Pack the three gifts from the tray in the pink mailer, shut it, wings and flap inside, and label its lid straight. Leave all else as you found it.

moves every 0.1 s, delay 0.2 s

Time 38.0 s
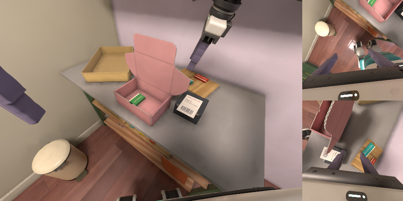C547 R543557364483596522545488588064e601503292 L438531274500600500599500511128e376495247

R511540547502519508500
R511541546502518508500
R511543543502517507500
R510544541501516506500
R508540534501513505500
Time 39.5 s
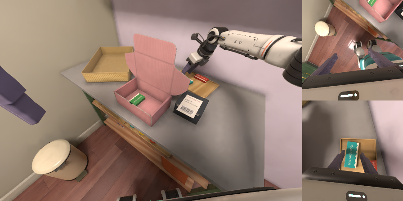C547 R552595400478591534584500555064e588526305 L438531274500600500599500511128e376495247

R499517502
R500512501
R499505500
hold
R500500500
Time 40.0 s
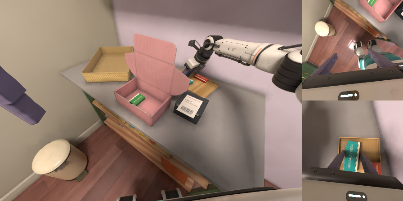C547 R552602401478591534584500555064e587530306 L438531274500600500599500511128e376495247

hold
R500500500500499500488
hold
hold
hold
hold
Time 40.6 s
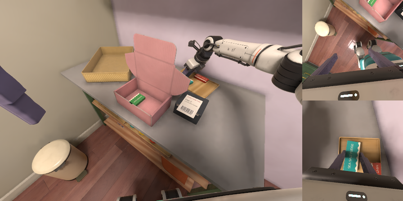C547 R552602401478591534583500556054e586530306 L438531274500600500599500511128e376495247

hold
R500492500
R500482499500501500500
R500467497
R501457492500502500500
R502452482500506500500e520468486
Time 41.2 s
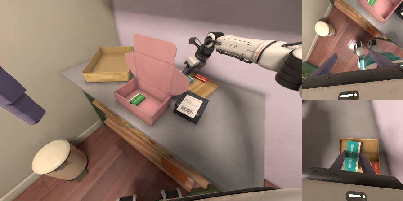C547 R551594400478591534584500555054e588526305 L438531274500600500599500511128e376495247

R502453470500509500500e527463479
R502455460500512499500
R500458455500514499500
R498460453500515499500
R497462452500516498500
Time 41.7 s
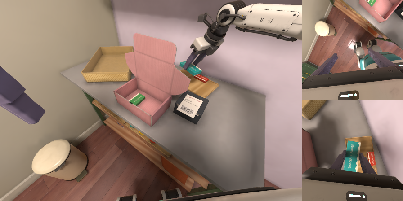C547 R552569383486591539592498539054e601508293 L438531274500600500599500511128e376495247

R494464451500517498500
R491466450500517498500
R487470448500518499500
R482474448501518499500e491472486
R476478449500518499500e483469490
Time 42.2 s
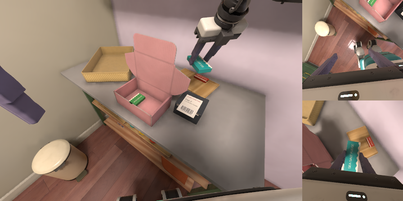C547 R548550357501590543600495508054e606495282 L438531274500600500599500511128e376495247

R470483449500518500500e475470494
R464490452500518501500e469472498
R459497455499517502500e461473501
R455507462499516502500
R451516472499516503500
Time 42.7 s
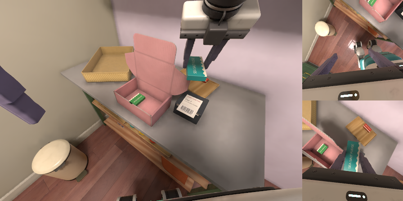C547 R531543330515590541597495475054e592479279 L438531274500600500599500511128e376495247

R452528487499516503500
R456537502499514503500
R463543515499513503500
R469545525499513502500
R474546531500511502500
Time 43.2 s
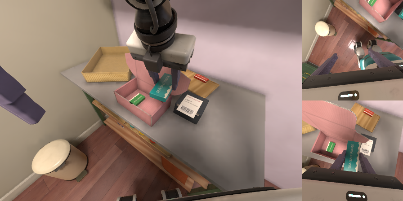C547 R508558326523591535586499448054e564478288 L438531274500600500599500511128e376495247

R478544533500508501500e464527519
R484535528500505501500
R489523520501503501500
R495511511
hold
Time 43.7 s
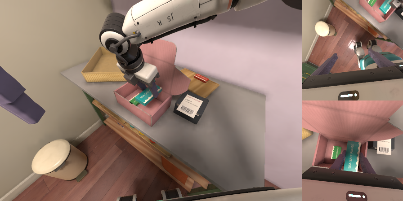C547 R497578340526591531577499436054e546490297 L438531274500600500599500511128e376495247

hold
R500500500
R500502500
R500509500
R500518500
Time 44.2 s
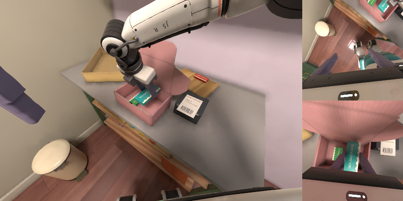C547 R497580341526591532577500436054e546491298 L438531274500600500599500511128e376495247

R500530500
R500538500
R500538499
R500532500
R500521500
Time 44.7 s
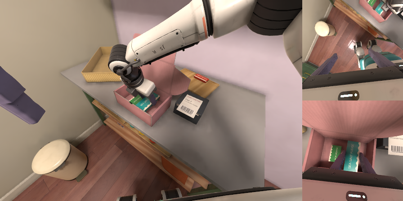C547 R497596341526591532577500436054e543498302 L438531274500600500599500511128e376495247

R500511500
hold
hold
hold
R500501500500500500513
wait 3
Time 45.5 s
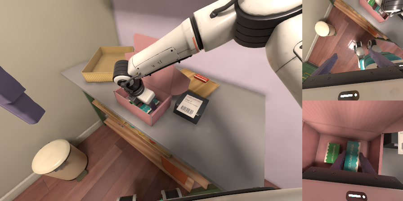C547 R497602342526591532577500436054e541502303 L438531274500600500599500511128e376495247

hold
hold
R500496500
R500489500
R500477500
R500465500
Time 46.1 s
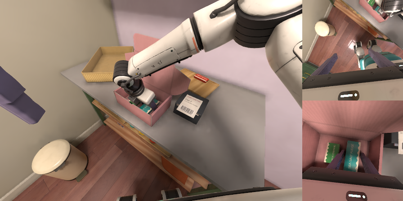C547 R497601341526591532577500436067e542501302 L438531274500600500599500511128e376495247

R500457500
R500454500
R500460500
R500471500
R500483500
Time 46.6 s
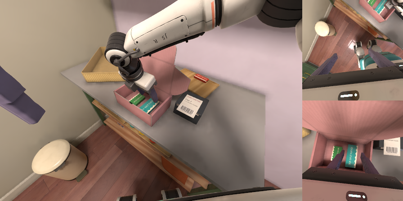C547 R497580341526591532577500436067e546491298 L438531274500600500599500511128e376495247

R500493500
hold
hold
hold
hold
hold
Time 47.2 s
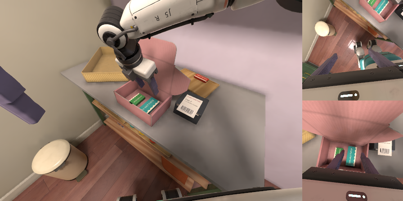C547 R497574341526591532577500436067e547489297 L438531274500600500599500511128e376495247

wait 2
R508494495500500500540
R517486490500500500540
R527475484501501500540e527477486
R536467479501501499540
R542463478501502499519
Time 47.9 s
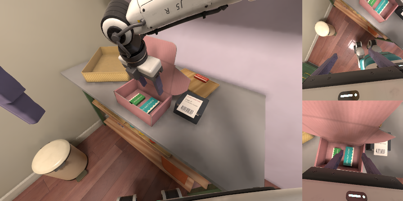C547 R504568337526591532577501436097e554484294 L438531274500600500599500511128e376495247

R544463480502502499500
R547465484502502498500
R549468490502502498500
R551474504502502498500
R551483517502503498500
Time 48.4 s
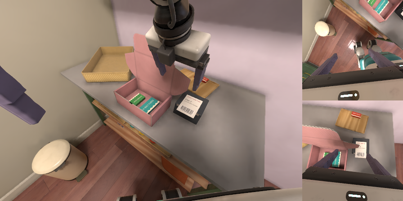C547 R528549328528589536575502434116e579474281 L438531274500600500599500511128e376495247

R546495531502503498500
R541506541502503498500e518512502
R536515546502503498500e510514509
R531519548502502498500e509524519
R528523549502502498500e505527523
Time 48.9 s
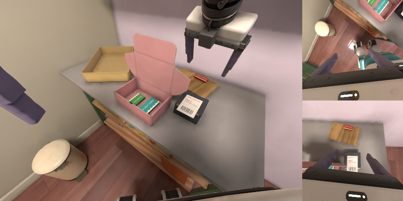C547 R552548345532587537572503431116e593480279 L438531274500600500599500511128e376495247

R527527549502503498500e502528524
R525528548501503498500e499529524
R524530547501502498500
R524532547501502498500
R523532547501502498500e488529522
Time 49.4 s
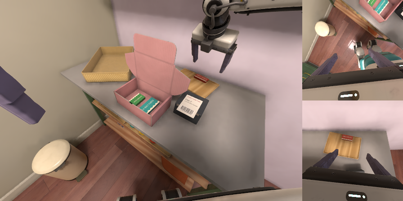C547 R567562370537586536568501427116e593495292 L438531274500600500599500511128e376495247

R522534546501502499500e487534523
R521537544501502499500
R519539541502501499500
R517539537502500499500
R512533527502500499500
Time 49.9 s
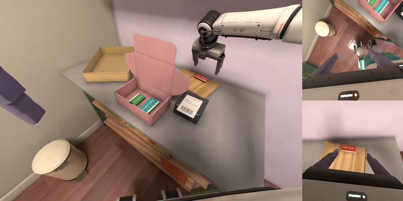C547 R580582394541585534565499424116e585513304 L438531274500600500599500511128e376495247

R506525517
R501513509
hold
hold
hold
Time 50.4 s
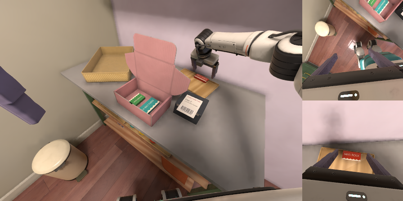C547 R584593402541584535565500424116e578522308 L438531274500600500599500511128e376495247

hold
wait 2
R500499501
hold
R499500500
hold
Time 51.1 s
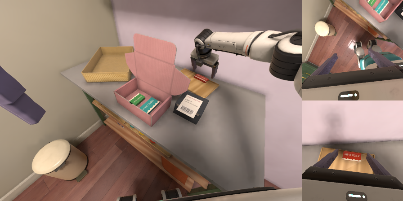C547 R583592402541584536565500424116e578522308 L438531274500600500599500511128e376495247

hold
R500504500500500500493
R500509500
R500516500
R500519500
R500517499
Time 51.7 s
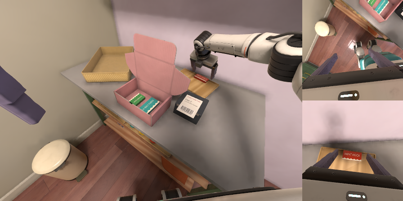C547 R583596402541584536565500424109e578524308 L438531274500600500599500511128e376495247

R500511500
R500505500
hold
R500500500
hold
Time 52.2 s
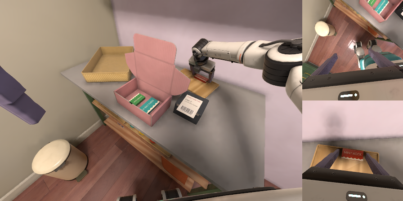C547 R583601402541584536565500424109e578527309 L438531274500600500599500511128e376495247

R500500500500500500476
hold
hold
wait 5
R500492500
R500482499
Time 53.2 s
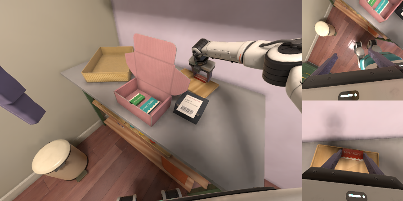C547 R583601402541584536565500424087e578527309 L438531274500600500599500511128e376495247

R499469497
R496460493
R492455483500499500500
R486455472
R482458464500499500500
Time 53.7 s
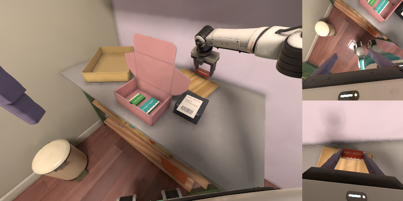C547 R581584398541584536566500425087e583516305 L438531274500600500599500511128e376495247

R479462459499498500500e518467480
R478465457499498500500
R477467455499499500500
R475469454499499500500
R473470454499498500500
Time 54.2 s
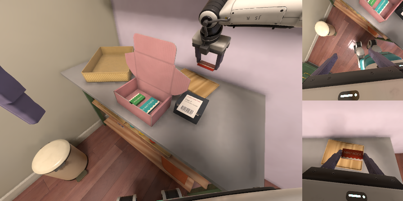C547 R570563377540583538568501427087e592499295 L438531274500600500599500511128e376495247

R472472453499498500500
R471474453500498500500
R469476453500498500500e493479488
R466479454499498500500e487478490
R462483455499498500500
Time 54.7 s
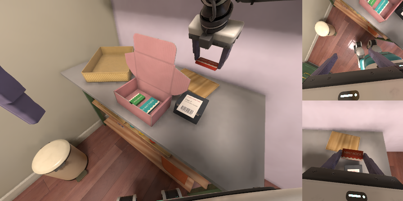C547 R554548351539583541571501430087e594488287 L438531274500600500599500511128e376495247

R458489458499498500500
R454497463498498500500
R450505470
R447516483499499500500
R447525495499498501500e450501514
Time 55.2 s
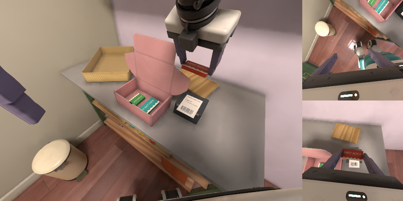C547 R531544331538583541574500433087e579480287 L438531274500600500599500511128e376495247

R450532506499498501500
R454536514
R456539520500498501500
R458540524
R461540526500498501500
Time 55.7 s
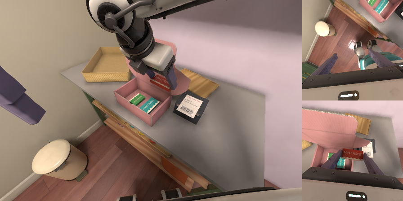C547 R505561334537583541575499434087e553486295 L438531274500600500599500511128e376495247

R464538525500498501500
R472530521
R481521515
R491510508
R498503503501499501500
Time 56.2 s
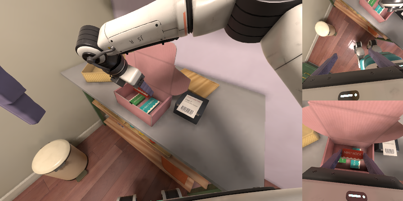C547 R488578346536584541576499436087e535501300 L438531274500600500599500511128e376495247

hold
hold
R500506500
R500515500
R500526500
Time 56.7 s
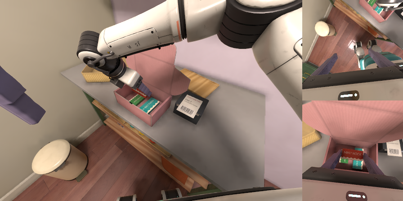C547 R488580346534584542577501436087e534501301 L438531274500600500599500511128e376495247

R500532500
R500530500
R500524500
R500516500
R500509500
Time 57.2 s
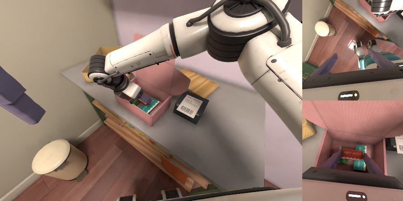C547 R488595346535584542577500436087e532509303 L438531274500600500599500511128e376495247

hold
hold
R500500500500500500513
hold
hold
hold
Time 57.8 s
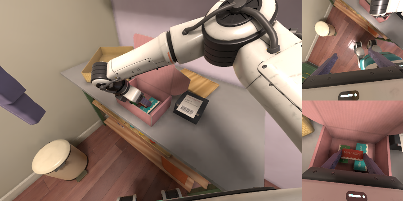C547 R488597347535584542577500436093e532510303 L438531274500600500599500511128e376495247

R500499500
R500490500
R500478500
R500461500
R503450499
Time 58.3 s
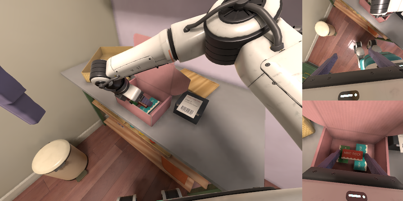C547 R488592347535584542577500436100e533508303 L438531274500600500599500511128e376495247

R514453492
R527463484e530469493
R540478476e540471493
R550491470
R553498466
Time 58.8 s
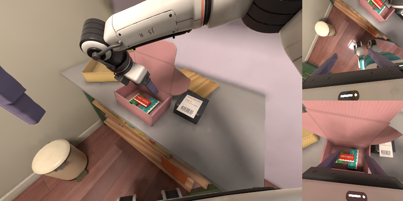C547 R499571340534584543577501437100e546492299 L438531274500600500599500511128e376495247

R553500464
R552501462
R550501460
R549501459
R547500461e541493481
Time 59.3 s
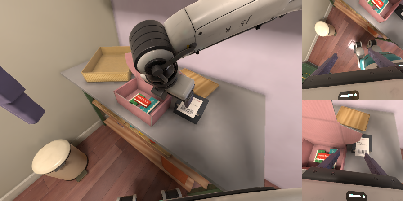C547 R526570320534584543578501437100e573485293 L438531274500600500599500511128e376495247

R537499470
R526500480
R513500490
hold
R500500499
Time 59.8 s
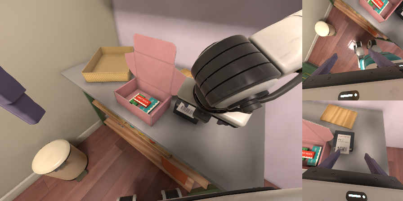C547 R543570306534584543577501437100e589483285 L438531274500600500599500511128e376495247

hold
hold
B500500497
B500500492
B500500486
B500500480
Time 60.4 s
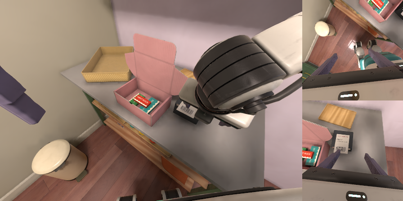C547 R544570306535584542577500436100e589483285 L438531274500600500599500511128e376495247

B500500474
R501500500 B500500469
B500500464
B500500458
L501500501 B500500453
